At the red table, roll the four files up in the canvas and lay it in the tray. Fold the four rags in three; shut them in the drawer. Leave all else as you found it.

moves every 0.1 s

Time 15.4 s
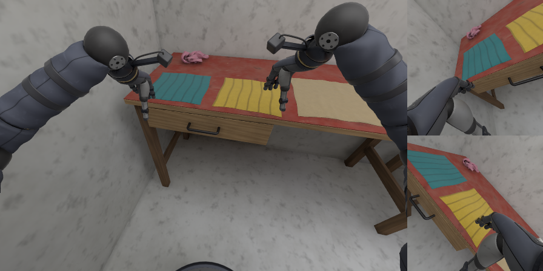C545 R553566359500600500492500600096t515488623i521606624m504606625r487607622l472604602e611563297 L456574358500600500508500400096t515512623i521394624m504394625r487393622l472396602e394559295 E495544

R500501500 L500501500
E490498
E465494
E432489
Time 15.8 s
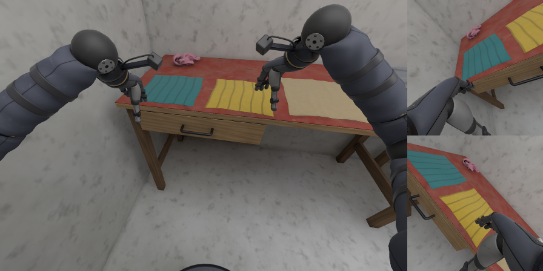C544 R543566362500600500484500599096t515488623i521606624m504606625r487607622l472604602e605563306 L446574354500600500516500401096t515512623i521394624m504394625r487393622l472396602e389559287 E491543

E401484
E382481
E379481
E394484
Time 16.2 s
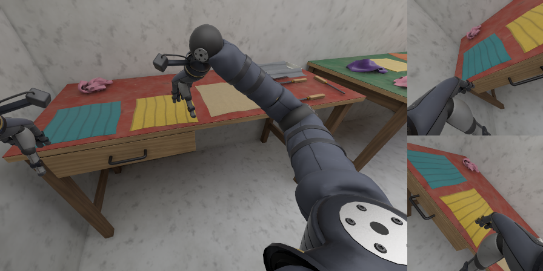C540 R474568366500600500440500580096t515488623i521606624m504606625r487607622l472604602e556565346 L392576314500600500561500421096t515512623i521394624m504394625r487393622l472396602e375561227 E463539

E425488
hold
hold
hold
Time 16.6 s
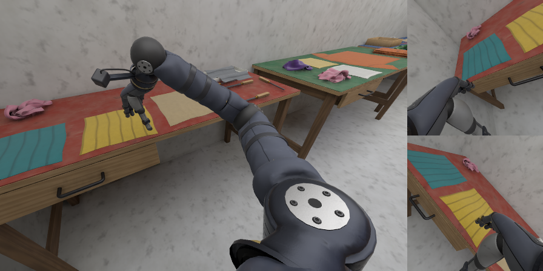C538 R448569359500600500425500566096t515488623i521606624m504606625r487607622l472604602e532565355 L377577291500600500575500434096t515512623i521394624m504394625r487393622l472396602e377562203 E451537

hold
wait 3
R500500500 L500500500
R500496500e500495500 L500496500e500495500
R500491500e500490500 L500491500e500490500
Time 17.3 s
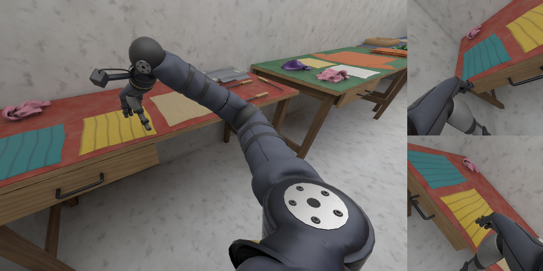C538 R447568358500600500425500566096t515488623i521606624m504606625r487607622l472604602e531565355 L377576291500600500575500434096t515512623i521394624m504394625r487393622l472396602e377561203 E451537

R500487499e500486500 L500487499e500486500
R500483499e500483500 L500483499e500483500
R500478500e499479500 L500478500e500479500
R501475500e499476500 L501475500e500476501
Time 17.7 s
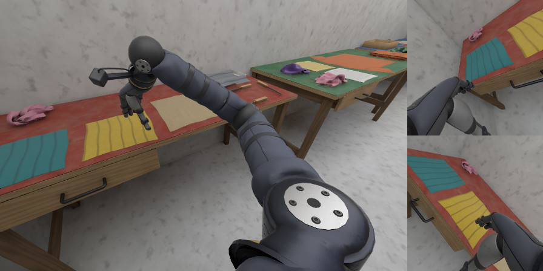C538 R447568358500600500425500566096t515488623i521606624m504606625r487607622l472604602e531565355 L377576291500600500575500434096t515512623i521394624m504394625r487393622l472396602e377561203 E451537

R501475500e499476500 L501475500e500476501
R500478500e500477500 L500478500e500478500
R500479500e500478500 L500479500e500478500
R500479500e500478500 L500480500e500478499
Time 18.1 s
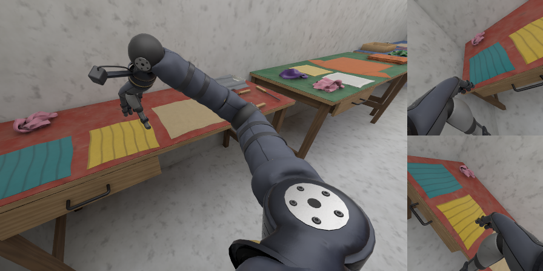C538 R447567358500600500425500566096t515488623i521606624m504606625r487607622l472604602e531565355 L377575291500600500575500434096t515512623i521394624m504394625r487393622l472396602e377561203 E451537

R500479500e500478500 L500480499e500478499
R500480500e500478500 L500479499e500478499
R500480500e500479500 L500479500e500478500
R500479500e500479500 L500479500e500479501
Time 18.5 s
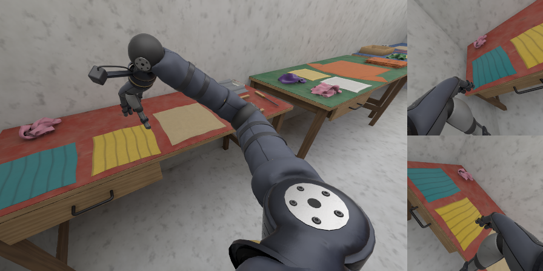C538 R447567358500600500425500566096t515488623i521606624m504606625r487607622l472604602e531565355 L377575290500600500575500434096t515512623i521394624m504394625r487393622l472396602e377561203 E451537

R500480500e500479500 L500481500e500480500
R500480499e501479500 L500481500e500480500
R500480499e501479500 L500480500e500479500
R500479500e500478500 L500478500e500477500
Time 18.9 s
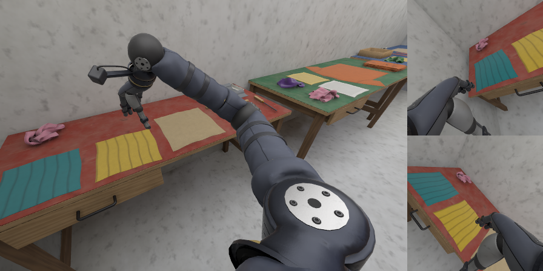C538 R447567358500600500425500566096t515488623i521606624m504606625r487607622l472604602e531565355 L377575291500600500575500434096t515512623i521394624m504394625r487393622l472396602e377561203 E451537

R501479500e501478500 L500479500e500478500
R501479500e500478500 L500480500e500478500
R500480500e500479500 L500480500e500479500
R500481500e500480500 L500480499e500480500
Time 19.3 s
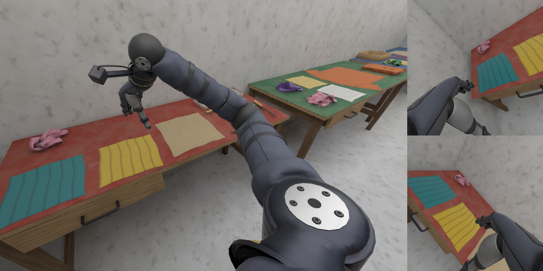C538 R447567358500600500425500566096t515488623i521606624m504606625r487607622l472604602e531565355 L377575291500600500575500434096t515512623i521394624m504394625r487393622l472396602e377561203 E451537

R500481500e500480500 L500481499e500480500
R500481500e500481500 L500482500e500480500
R500482500e500481500 L500482500e500481500
R500486500e501483500 L501485500e500483499
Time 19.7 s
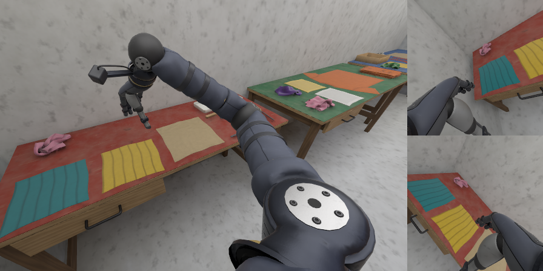C538 R447567358500600500425500566096t515488623i521606624m504606625r487607622l472604602e531565355 L377575291500600500575500434096t515512623i521394624m504394625r487393622l472396602e377561203 E451537

R500490500e503486500 L501490500e500486499
R500495500e502492500 L500495500e500492498
hold
hold
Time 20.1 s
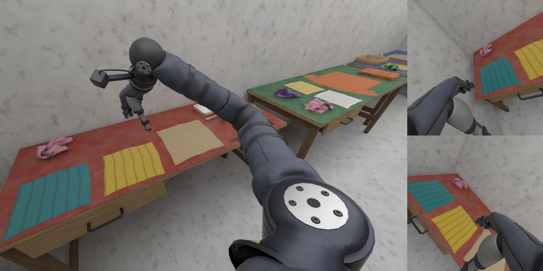C538 R447569358500600500425500566096t515488623i521606624m504606625r487607622l472604602e532565355 L377577290500600500575500434096t515512623i521394624m504394625r487393622l472396602e377561202 E451537

hold
hold
hold
B500500499
B500500494
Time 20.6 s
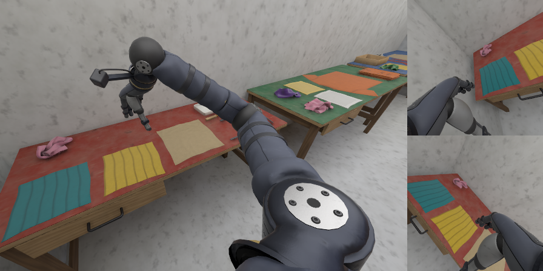C538 R447569358500600500425500566096t515488623i521606624m504606625r487607622l472604602e532565355 L377576291500600500575500434096t515512623i521394624m504394625r487393622l472396602e377561202 E451537

B500500486
B500500478
B500500471
R502500501 L501500501 B500500464
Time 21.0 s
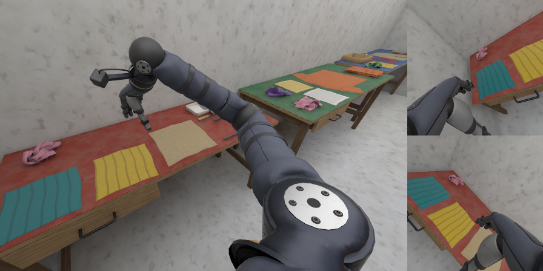C538 R447569358500600500425500566096t515488623i521606624m504606625r487607622l472604602e532565355 L377576291500600500575500434096t515512623i521394624m504394625r487393622l472396602e377561203 E451537

L501500501 B500500458
B500500452
R501501500 B500500446
L501501501 B500500440
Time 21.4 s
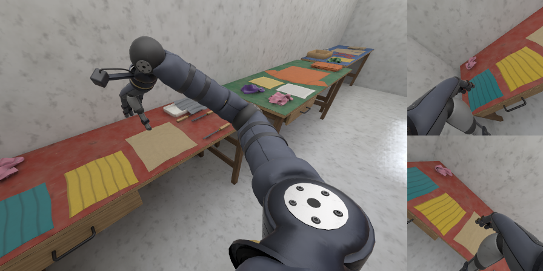C538 R447568359500600500425500566096t515488623i521606624m504606625r487607622l472604602e532565355 L377576291500600500575500434096t515512623i521394624m504394625r487393622l472396602e377561203 E451537

B500500435
B500500431
B500500427
B500500424
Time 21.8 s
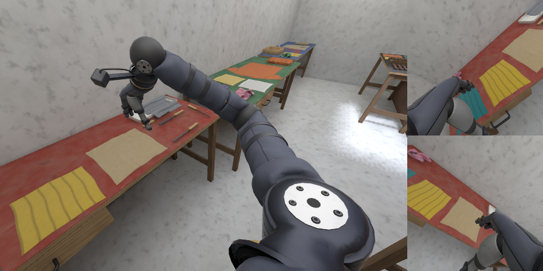C538 R448568359500600500425500566096t515488623i521606624m504606625r487607622l472604602e532565355 L378576291500600500575500434096t515512623i521394624m504394625r487393622l472396602e377561203 E451537

B500500421
R501501500 B500500419
B500500417
R501500500 B500500417
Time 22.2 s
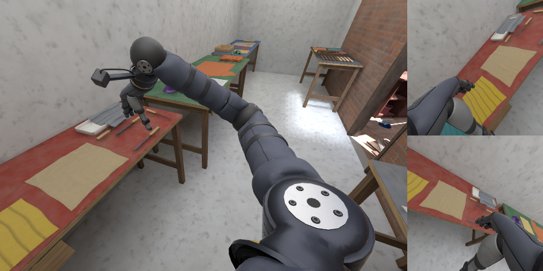C538 R448569359500600500425500566096t515488623i521606624m504606625r487607622l472604602e532565355 L378576291500600500575500434096t515512623i521394624m504394625r487393622l472396602e377561203 E451537

B500500417
R501500499 B500500418
B500500419
B500500421
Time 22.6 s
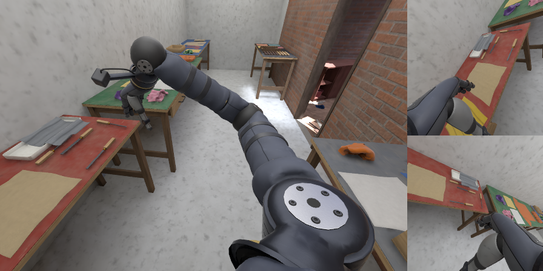C538 R448568359500600500425500566096t515488623i521606624m504606625r487607622l472604602e532565355 L378576291500600500575500434096t515512623i521394624m504394625r487393622l472396602e377561203 E451537

B500500424
B500500427
B500500431
B500500436
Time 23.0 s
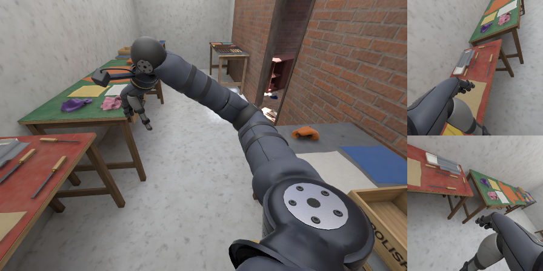C538 R448568359500600500425500566096t515488623i521606624m504606625r487607622l472604602e532565354 L378576291500600500575500434096t515512623i521394624m504394625r487393622l472396602e377561203 E451537

R499501499 B500500441
B500500447
B500500453
B500500459
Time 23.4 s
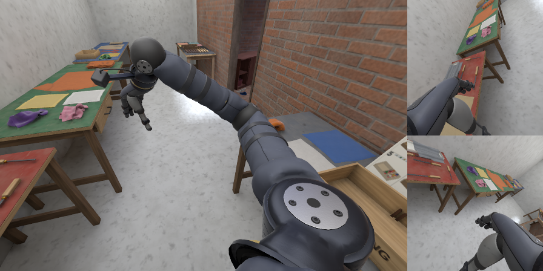C538 R448568358500600500425500566096t515488623i521606624m504606625r487607622l472604602e532565354 L378576291500600500575500434096t515512623i521394624m504394625r487393622l472396602e377561203 E451537

R499500499 B500500465
L499501498 B500500473
B500500480
B500500487
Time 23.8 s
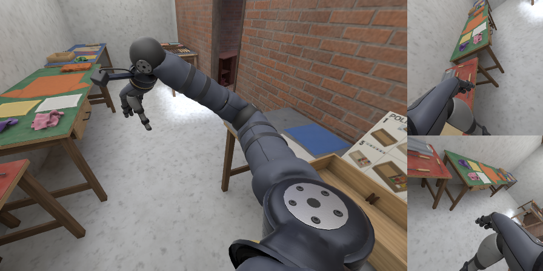C538 R447568358500600500425500566096t515488623i521606624m504606625r487607622l472604602e532565354 L377576291500600500575500434096t515512623i521394624m504394625r487393622l472396602e377561202 E451537

R499501499
R499501499 B503500500
B508500501
B515500500
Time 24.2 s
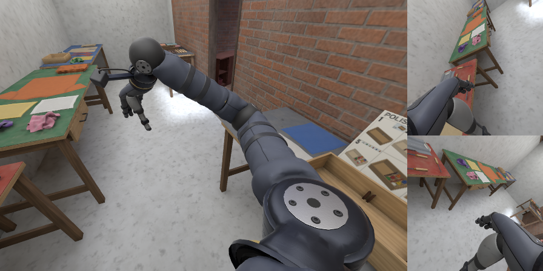C538 R447568358500600500425500566096t515488623i521606624m504606625r487607622l472604602e531565355 L377576291500600500575500434096t515512623i521394624m504394625r487393622l472396602e376561203 E451537

L498502501 B522500500
B528500500
B534500500
B539500500
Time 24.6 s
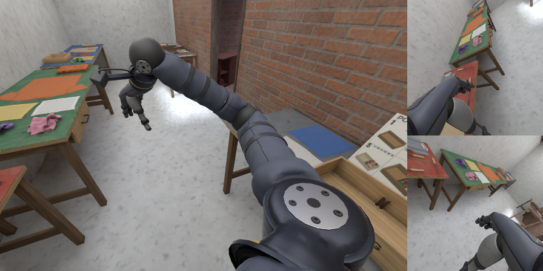C538 R447568358500600500425500566096t515488623i521606624m504606625r487607622l472604602e531565355 L377576291500600500575500434096t515512623i521394624m504394625r487393622l472396602e377561203 E451537

B544500500
B549500500
B554500500
B559500500
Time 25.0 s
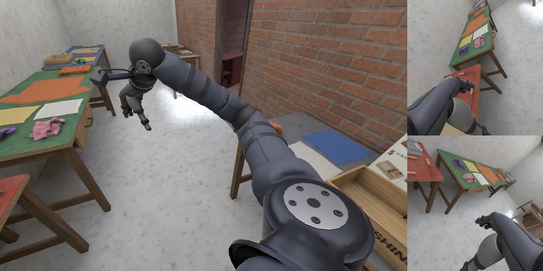C538 R447568358500600500425500566096t515488623i521606624m504606625r487607622l472604602e531565355 L377576291500600500575500434096t515512623i521394624m504394625r487393622l472396602e377561203 E451537

B562500500
B565500500
B567500500
B569500500
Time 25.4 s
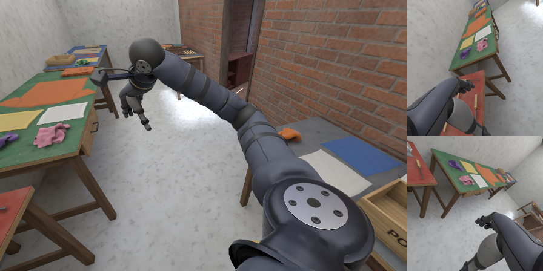C538 R447568358500600500425500566096t515488623i521606624m504606625r487607622l472604602e531565355 L377576291500600500575500434096t515512623i521394624m504394625r487393622l472396602e377561203 E451537

B570500500
B571500500
B571500500
B571500500
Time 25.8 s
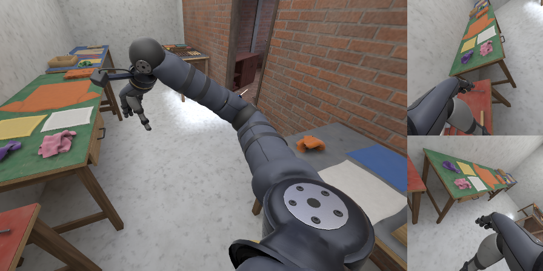C538 R447568358500600500425500566096t515488623i521606624m504606625r487607622l472604602e532565355 L377576290500600500575500434096t515512623i521394624m504394625r487393622l472396602e377561202 E451537

B570500500
B568500500
B566500500
B563500500
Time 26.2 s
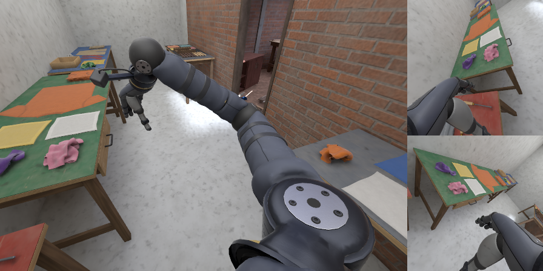C538 R447568358500600500425500566096t515488623i521606624m504606625r487607622l472604602e532565354 L377576290500600500575500434096t515512623i521394624m504394625r487393622l472396602e377561202 E451537

B560500500
B556500500
B552500500
B547500500
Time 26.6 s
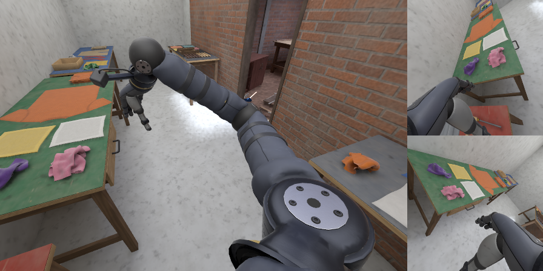C538 R447569358500600500425500566096t515488623i521606624m504606625r487607622l472604602e532565354 L377576290500600500575500434096t515512623i521394624m504394625r487393622l472396602e377561202 E451537

B542500500
B536500500
B530500500
B524500500
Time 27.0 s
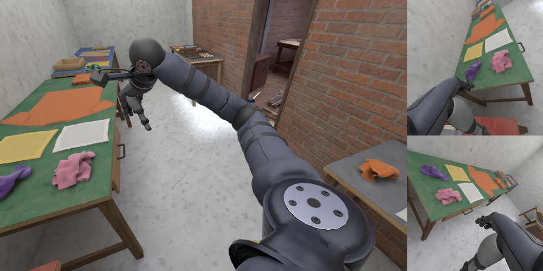C538 R447569358500600500425500566096t515488623i521606624m504606625r487607622l472604602e532565354 L377576290500600500575500434096t515512623i521394624m504394625r487393622l472396602e377561202 E451537

B518500500
B512500500
hold
B501500503
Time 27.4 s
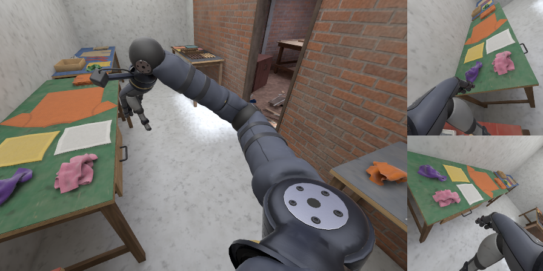C538 R447569358500600500425500566096t515488623i521606624m504606625r487607622l472604602e532565354 L377576290500600500575500434096t515512623i521394624m504394625r487393622l472396602e377561202 E451537

B500500511
B500500521
B500500530
R497501499 L498502499 B500500538
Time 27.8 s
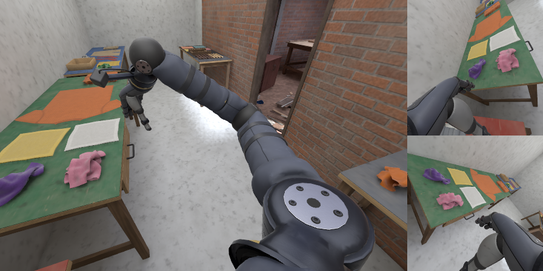C538 R447568358500600500425500566096t515488623i521606624m504606625r487607622l472604602e531565354 L377576290500600500575500434096t515512623i521394624m504394625r487393622l472396602e377561202 E451537

L499501498 B500500546
B500500554
R500500499 B500500560
R499501499 L499501499 B500500566
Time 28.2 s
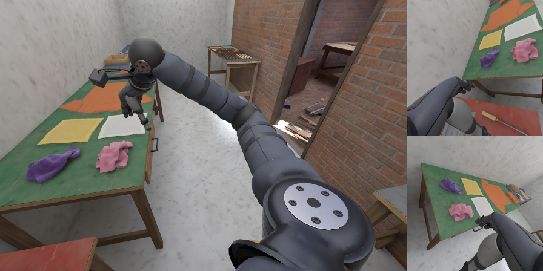C538 R447568358500600500425500566096t515488623i521606624m504606625r487607622l472604602e531565355 L377576290500600500575500434096t515512623i521394624m504394625r487393622l472396602e377561202 E451537

B500500571
R499501499 B500500575
B500500578
B500500580
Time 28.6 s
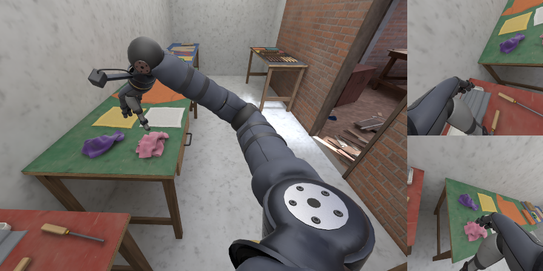C538 R447569358500600500425500566096t515488623i521606624m504606625r487607622l472604602e531565354 L377576290500600500575500434096t515512623i521394624m504394625r487393622l472396602e377561202 E451537

B500500580
B500500580
B500500579
B500500577
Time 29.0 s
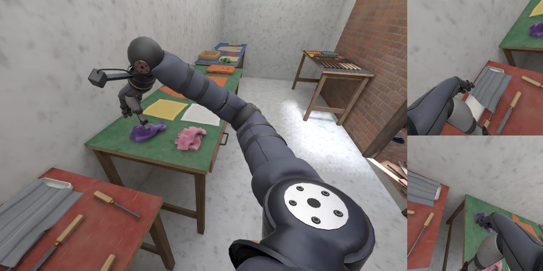C538 R447568358500600500425500566096t515488623i521606624m504606625r487607622l472604602e531565354 L377576290500600500575500434096t515512623i521394624m504394625r487393622l472396602e377561202 E451537

B500500574
B500500570
B500500564
B500500557
